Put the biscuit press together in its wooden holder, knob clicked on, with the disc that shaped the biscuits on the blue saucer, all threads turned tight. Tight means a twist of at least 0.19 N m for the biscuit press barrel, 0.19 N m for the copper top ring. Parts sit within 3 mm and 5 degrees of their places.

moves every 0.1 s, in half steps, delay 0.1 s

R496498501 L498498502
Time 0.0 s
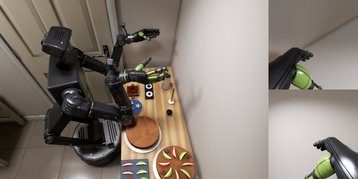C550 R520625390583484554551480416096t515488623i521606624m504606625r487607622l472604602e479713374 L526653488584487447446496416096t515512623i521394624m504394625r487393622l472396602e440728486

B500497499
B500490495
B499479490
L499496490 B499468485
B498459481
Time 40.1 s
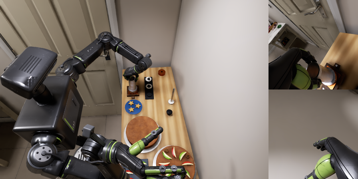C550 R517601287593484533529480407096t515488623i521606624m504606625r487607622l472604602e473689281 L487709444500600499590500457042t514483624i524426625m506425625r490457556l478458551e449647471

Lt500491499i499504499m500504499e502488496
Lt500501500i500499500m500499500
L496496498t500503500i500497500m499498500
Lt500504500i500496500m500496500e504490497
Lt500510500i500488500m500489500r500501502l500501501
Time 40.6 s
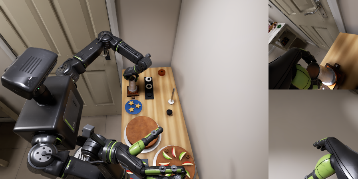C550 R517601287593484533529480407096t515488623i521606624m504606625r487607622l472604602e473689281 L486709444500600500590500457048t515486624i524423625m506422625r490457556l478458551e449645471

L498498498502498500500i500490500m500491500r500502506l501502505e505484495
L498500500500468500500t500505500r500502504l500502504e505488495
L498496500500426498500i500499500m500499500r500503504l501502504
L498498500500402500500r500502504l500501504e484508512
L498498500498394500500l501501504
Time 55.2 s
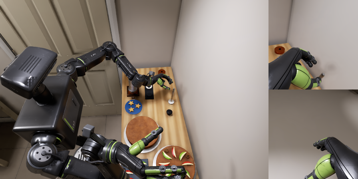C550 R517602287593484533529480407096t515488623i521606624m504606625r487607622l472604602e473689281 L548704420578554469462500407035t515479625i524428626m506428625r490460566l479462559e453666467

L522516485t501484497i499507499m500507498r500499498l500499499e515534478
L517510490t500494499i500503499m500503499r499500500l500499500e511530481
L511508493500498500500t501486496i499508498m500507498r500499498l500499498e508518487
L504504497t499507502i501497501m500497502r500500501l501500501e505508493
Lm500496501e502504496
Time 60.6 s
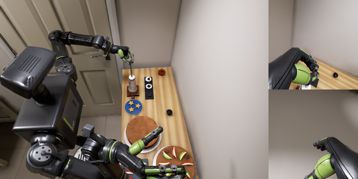C550 R517601287593484533529480407096t515488623i521606624m504606625r487607622l472604602e472690281 L486669444549561438421500438005t515463624i524444626m507442625r490458556l478458551e370646481

L498508498
L496508498
L496508498
L498508498
L498506498
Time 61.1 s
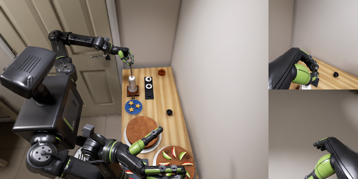C550 R517601287593484533529479407096t515488623i521606624m504606625r487607622l472604602e472690281 L486671444549561438421500438005t515463624i524444626m507442625r490458556l478458551e370646481

hold
hold
hold
L497516496
L498538498
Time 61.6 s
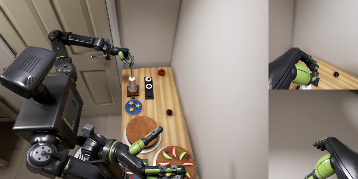C550 R517601287593484533529480407096t515488623i521606624m504606625r487607622l472604602e472690281 L486675444549562438421500438005t515463624i524444626m507442625r490458556l478458551e370646481

L498550498
L498556498
L498556498
L500556498502500502500
L498550498
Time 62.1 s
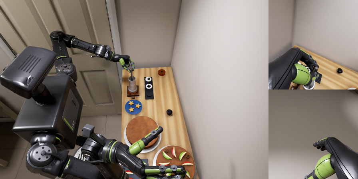C550 R517601287593484533529479407096t515488623i521606624m504606625r487607622l472604602e472690281 L486690444548562438421500438005t515463624i524444626m507442625r490458556l478458551e372648482

L498542498
L498532498
L498520498
L498508498
hold
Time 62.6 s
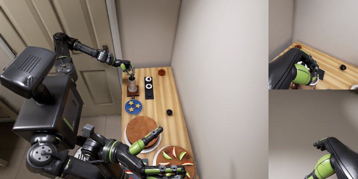C550 R517601287593484533529479407096t515488623i521606624m504606625r487607622l472604602e472690281 L486697444548562438421500438005t515463624i524444626m507442625r490458556l478458551e374651482

hold
hold
L498500498500500500500t501487495i499507497m499507497
Lt500496499i500502499m500502499
Lt500501500i500499500m500499500
Lt500503500i500497500m500497500
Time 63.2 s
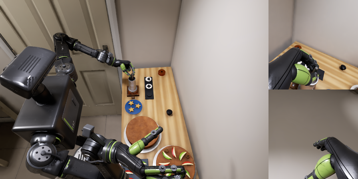C550 R517601287593484533529480407096t515488623i521606624m504606625r487607622l472604602e472690281 L486698444548562438421500439007t516464625i525443626m507442625r490458556l478458551e374652482

Lt500505500i500495500m500495500
Lt500517499i500483499m500483499r500500503l501502502
Lt500527500i500474500m500473500r500501504l500501503
Lt500530500i499470500m500471500r500502507l500501504
Lm500481500r500500504l500501503
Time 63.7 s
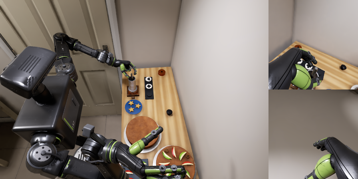C550 R517601287593484533529480407096t515488623i521606624m504606625r487607622l472604602e472690281 L486698444548562438421500438066t515493625i524412626m507412625r490459561l478459554e374652482

Lr500500504l501503504
Lr500500502l501502503
Lr500500502l501501504
Lr500500502l500500502
Lt500499500
L496496501r500501501
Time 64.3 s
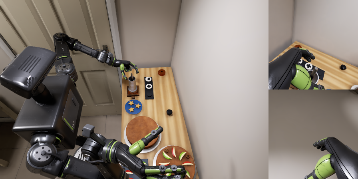C550 R517601287593484533529480407096t515488623i521606624m504606625r487607622l472604602e472690281 L486698444548562438421500438077t515500625i524407626m507407625r490459565l479462559e374652482

L486484512r500501501l500499500e481486491
L479472523e472470486
L482462530502500500500
L496462534504500502500
L523480541507500507500
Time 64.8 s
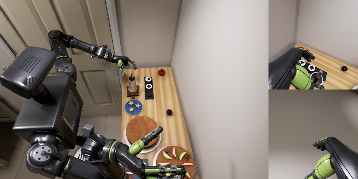C550 R516601287593484533529479407096t515488623i521606624m504606625r487607622l472604602e473690281 L484690453547564440421500438077t515499625i524407626m507407625r490460566l478461559e369642480

L548500547513498512500
L563516544520496517500
L569526543526496519500
L571534540528496520500
L570536535527494522500
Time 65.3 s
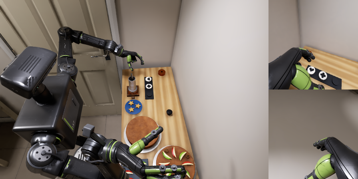C550 R517601288593484533529479407096t515488623i521606624m504606625r487607622l472604602e473690281 L500697464537580454423499437077t515499625i524407626m507407625r490460566l478461559e389646486

L569536531527494522500
L571538529527496522500
L571542529527496522500
L571542529527494522500
L573542530527494522500
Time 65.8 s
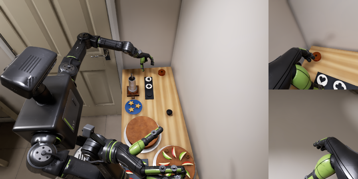C550 R517601287593484533529480407096t515488623i521606624m504606625r487607622l472604602e473690281 L519710474520595476425499433077t515499625i524407626m507407625r490460566l478461559e416659486

L571542529527496522500e609534468
L569542529525496521500
L567538529524496519500
L559534528519496512500
L549526525511498507500
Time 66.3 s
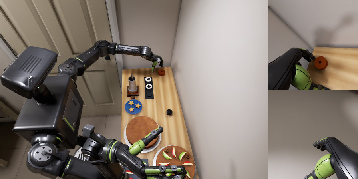C550 R517602287593484533529480407096t515488623i521606624m504606625r487607622l472604602e473689281 L538722482501600497428499431077t515499625i524407626m507407625r490460566l478461559e442667475

L536518521508500503500
L526510517
L513504510
hold
hold
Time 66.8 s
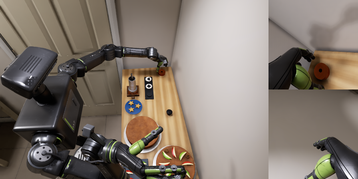C550 R517601287593484533529479407096t515488623i521606624m504606625r487607622l472604602e473689281 L544726486500600500428500431077t515499625i524407626m507407625r490460566l478461559e449669470

hold
L503516506t500498500m500502500
L508538515500498500500t500492500i500503500m500504500r500500498l501500499
L508550513t500497500i500501500m500502500r500500499l501500500
L505548507t500491500i500505500m500505500r500500498l500500499
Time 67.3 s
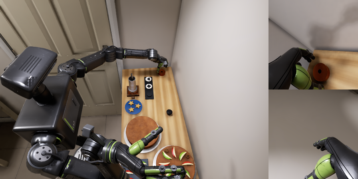C550 R517601287593484533529480407096t515488623i521606624m504606625r487607622l472604602e473689281 L546735489500600500429499430070t516494625i524409626m507410625r490460565l479461559e452672467

L500538502t499504500i500500499m500499500r500500501l500500501
L498524500i500499500
L496512498i500498500
hold
hold
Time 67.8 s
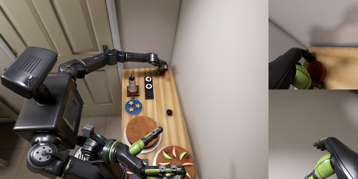C550 R517601287593484533529480407096t515488623i521606624m504606625r487607622l472604602e473689281 L546740490500600500429500430074t515498625i524408625m507409625r490460566l479461560e453675465

hold
L498496498t500489500i500512500m500512500
hold
Lt500490500i500511500m500512500
Lt500491500i500512500m500512500
Lt500497500i500502500m500502500
Lt501485498i499506499m499505498r500500498l500500498
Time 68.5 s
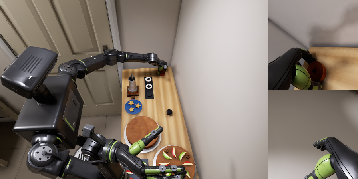C550 R517601287593484533529480407096t515488623i521606624m504606625r487607622l472604602e473689281 L546740490500600500429500430053t515490625i524422626m507422626r490460566l479461560e453675465

Lt502472495i498509498m499509497r500500497
L498498498t502470495i498512498m499512497l501500497
Lt502470494i499517497m500516496r500500497
Lr500500497l501499498
Ll500500498
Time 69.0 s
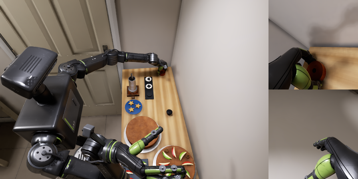C550 R517601287593484533529480407096t515488623i521606624m504606625r487607622l472604602e473689281 L546740490500600500429500430051t515487625i524421625m506421625r490460562l479461556e453675464

Lr500500497l500500498
hold
Lr500499497l500499498
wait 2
L497482496r499499498l500499498
L495456495
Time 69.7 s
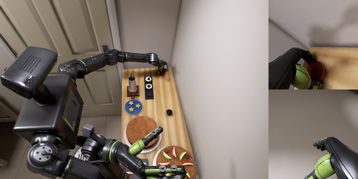C550 R517601287593484533529480407096t515488623i521606624m504606625r487607622l472604602e473689281 L546740489500600500429500430051t514488625i525421625m506421625r490459558l479459553e453674465

L487430490502494500500e487468521
L474412481502488500500t503470493r500498499
L460406469500480500500
L449410459500470500500
L441416454500464500500
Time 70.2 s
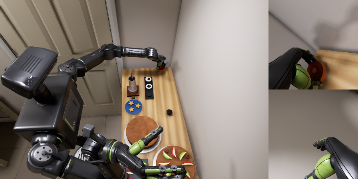C550 R517601287593484533529479407096t515488623i521606624m504606625r487607622l472604602e473689281 L540720485500600500437500422051t515488624i525421625m506421625r490457556l478459551e446666473

L436422449500462500500
L432430447500462500500
L431434445498462502500e495480505
L427438442498464502500e498480504
L425442440500462502500e502484500
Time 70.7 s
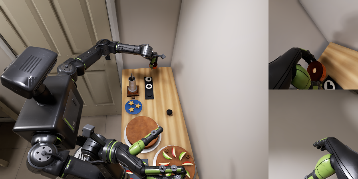C550 R517601287593484533529480407096t515488623i521606624m504606625r487607622l472604602e473689281 L520699469501600500471501404051t515488624i525421625m506421625r490457556l478459551e442660476

L431450443500466502500e508464499
Re502502500 L442462450500472502500e504434501
L445468457500474502500e500416498
L443468454498474502500e499410494
L432470447498472502500e496404487
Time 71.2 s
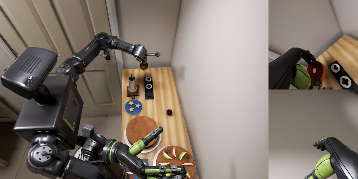C550 R517601287593484533529480407096t515488623i521606624m504606625r487607622l472604602e473689281 L505690458501600501496501400051t515487624i525421625m506421625r490457556l478459551e442643476

L427474444500474500500e496414483
L432484449500480500500e496442485
L447492457500488502500e500460488
L462500469e501474490
L476502481e499476492
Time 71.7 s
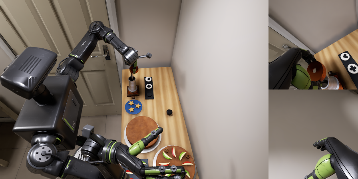C550 R517601287593484533529480407096t515488623i521606624m504606625r487607622l472604602e473689281 L488686445501600501513501401051t515487624i525421625m506421625r490457556l478459551e440628473

L487502490e499482494
L493498495e501488494
hold
L498496498
hold
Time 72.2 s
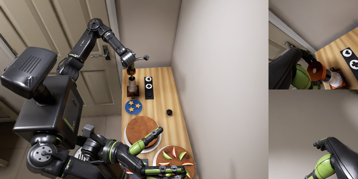C550 R517601287593484533529480407096t515488623i521606624m504606625r487607622l472604602e473689281 L486687443500600501513501401051t515487624i525421625m506421625r490457556l478459551e440626472

L498498498500498500500
hold
L498496500500500500500t504470494i497517497
L498496500
hold
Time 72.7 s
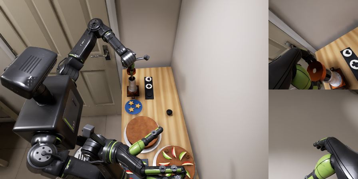C550 R517601287593484533529480407096t515488623i521606624m504606625r487607622l472604602e473689281 L487687443500600501514501401051t515488624i524421625m506421625r490457556l478459551e440626472

L496504498
L496518498
L496530499
L496534499t501470494i498516497
L496532499
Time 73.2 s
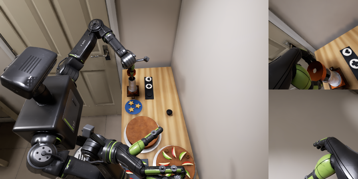C550 R517601287593484533529480407096t515488623i521606624m504606625r487607622l472604602e473689281 L486693443500600501514501401051t516488624i523421625m506422625r490457556l478459551e441628472

L496528499
L498518498
L498508498
hold
hold
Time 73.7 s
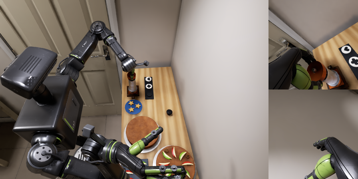C550 R517601287593484533529480407096t515488623i521606624m504606625r487607622l472604602e473689281 L486698444500600501514501401051t516488624i523421625m506422625r490457556l478459551e442630473

Lt500470494m501515496
L496500499
L496506499
L498508500
L498508498
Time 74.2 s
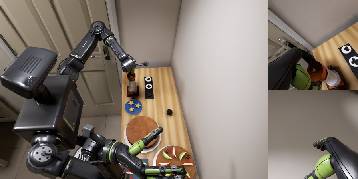C550 R517601287593484533529480407096t515488623i521606624m504606625r487607622l472604602e473689281 L486699444500600501514501401051t514488624i523422625m507422625r490457556l478459551e442631473

L498510498
L498510498
L498508498
L498508500
L498508500
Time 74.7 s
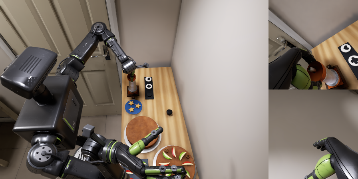C550 R517601287593484533529480407096t515488623i521606624m504606625r487607622l472604602e473689281 L486702444500600501514501401051t514488624i524422625m507422625r490457556l478459551e443632473

L498508500
L498508498
L496510498e504498497
L496508499t503470494
L498498498
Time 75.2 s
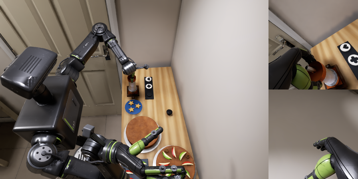C550 R517601287593484533529480407096t515488623i521606624m504606625r487607622l472604602e473689281 L486705444500600501514501401051t514488624i524422625m507422625r490457556l478459551e443632472

L496496498
L496498499
hold
hold
hold
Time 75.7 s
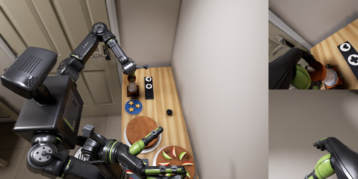C550 R517601287593484533529480407096t515488623i521606624m504606625r487607622l472604602e473689281 L486705444500600500514500401051t514488624i524422625m507422625r490457556l478459551e443632472

L498500498500544500500
L498500498500590500500
L496502498500606500500
L496502498500608500500e398564553
L496502498500608500500
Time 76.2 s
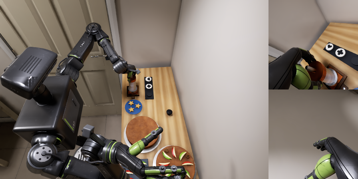C550 R516601287593484533529479407096t515488623i521606624m504606625r487607622l472604602e473689281 L486705444500600500436499423051t515488624i524421625m507422625r490457556l478459551e427640482

L494502499502606500500
L494502497502602500500
L496502498502598500500
L496502498500592500500
L496504498500586502500
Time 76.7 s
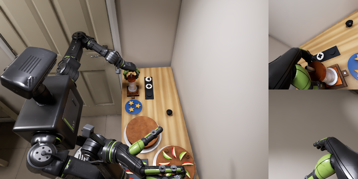C550 R517601287593484533529480407096t515488623i521606624m504606625r487607622l472604602e473690281 L486704444500600501400500495051t515488624i524421625m507422625r490457556l478459551e400656487

L496504498500584502500
L494504497500582502500
L494504499500582502500
L494504499500586502500
L494504499500590502500
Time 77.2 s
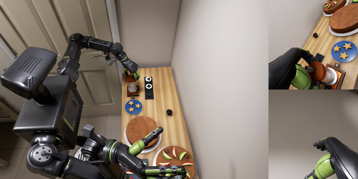C550 R517601287593484533529480407096t515488623i521606624m504606625r487607622l472604602e473690281 L486705444501600501425500566051t515488624i523421625m507422625r490457556l478459551e399656487

L496504499499596504500
L496504499501602504500
L496504499502606502500e595454486
L496502501500608502500
L496502501502606502500
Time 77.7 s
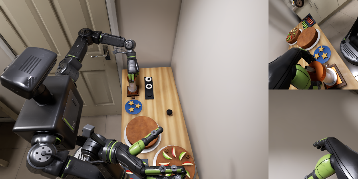C550 R517601287593484533529480407096t515488623i521606624m504606625r487607622l472604602e473689281 L486705443501600500510500599051t514488624i523422625m507422625r490457556l478459551e421646485

L496502499502606502500
L498502502502608502500
L498502502502608502500e584482459
L498502500502608502500
L498502502504608502500e558478461
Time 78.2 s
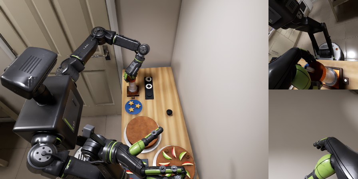C550 R517602287593484533529480407096t515488623i521606624m504606625r487607622l472604602e473689281 L486705443501600500593500536051t514488624i523422625m507422625r490457556l478459551e442641475

L496500501502594502500t504469494i499515498m499515496
L496500501502554500500
hold
hold
hold
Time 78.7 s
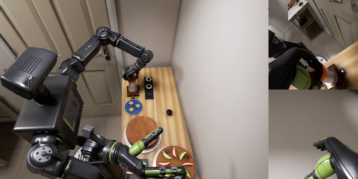C550 R517601287593484533529480407096t515488623i521606624m504606625r487607622l472604602e473689281 L486705443500600500600500502051t515488624i524422625m506422625r490457556l478459551e447639471

Lt502480497i499510499m500510498
L498500500t500495500i500502500m500502500
Lt500502500i500498500m500499500
Lt500503500i500496500m500496500
Lt500505500i500493500m500493500r500501501l500500501
L498498500500492500500t501509500i500489500m500487500r500503503e504496497
L498496500500456500500t500506500i500492500m500491500r500502506l501502505e489496507
